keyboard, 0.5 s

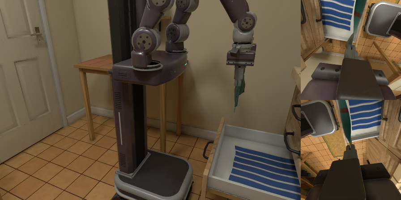R 343 255 781, 4 100 -2, 90 -4 -44, 2. L 425 251 946, 4 100 -3, -90 5 44, 2. Base. Camera 1167, -1 38 92, 100 2 0

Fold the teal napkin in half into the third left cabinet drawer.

R> d43 f57 s21 k2 l4 x2 L> d44 f57 s23 k2 l4 x2
